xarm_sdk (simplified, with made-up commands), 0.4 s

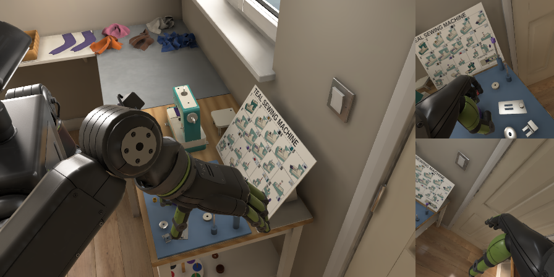R 359 -336 510, 0 0 -100, 100 0 0, 96, tips 15 -12 123, 21 106 124, 4 106 125, -13 107 122, -28 104 102. L 377 75 74, 9 -25 -97, -99 -8 -7, 27, tips 16 -17 107, 16 -76 108, 7 -43 74, -10 -40 66, -21 -39 59. Base. Camera 261 -632 930, 22 73 -64, 96 -30 -1
right.set_servo_cartesian([359.2, -336.3, 510.4, -180.0, -0.1, 89.9])
right.set_gripper_position(850)
right.move_thumb(15.0, -11.9, 123.1)
right.move_index(21.1, 105.6, 124.2)
right.move_middle(4.0, 106.2, 125.3)
right.move_ring(-12.5, 106.7, 121.6)
right.move_little(-28.1, 104.3, 102.2)
left.set_servo_cartesian([377.3, 75.3, 73.7, -175.8, -14.6, -86.3])
left.set_gripper_position(240)
left.move_thumb(15.9, -17.5, 106.7)
left.move_index(16.3, -76.0, 108.0)
left.move_middle(6.6, -43.2, 74.1)
left.move_ring(-9.7, -40.1, 65.9)
left.move_little(-20.9, -38.9, 59.3)
base.move(0.0, 0.0, 0.0)

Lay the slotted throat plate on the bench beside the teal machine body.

right.set_servo_cartesian([359.5, -336.2, 510.4, -180.0, -0.1, 89.9])
left.set_servo_cartesian([367.9, 22.3, 53.8, -179.4, -12.2, -101.9])
left.set_gripper_position(242)
left.move_thumb(15.9, -16.9, 107.0)
left.move_index(16.3, -76.5, 107.9)
left.move_middle(6.6, -43.2, 74.2)
left.move_ring(-9.8, -40.0, 65.9)
left.move_little(-21.1, -38.9, 59.0)
